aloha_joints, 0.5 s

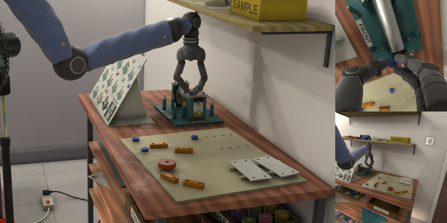R joints 26 12 19 77 0 -104 40, 826 -574 904, 2 -5 -100, 46 -89 5, 12, tips 0 -18 176, 15 17 177, -15 17 177. Torso joints 931. Base. Camera -1007 -1558 1464, 82 49 -30, 52 -85 4
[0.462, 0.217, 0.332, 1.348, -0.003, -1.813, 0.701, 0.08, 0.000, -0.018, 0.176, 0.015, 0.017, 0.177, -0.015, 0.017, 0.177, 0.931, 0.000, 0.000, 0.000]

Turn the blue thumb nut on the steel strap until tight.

[0.491, 0.290, 0.146, 1.276, 0.470, -1.856, 1.394, 0.00, 0.000, -0.011, 0.173, 0.015, 0.014, 0.176, -0.015, 0.012, 0.176, 0.931, 0.000, 0.000, 0.000]
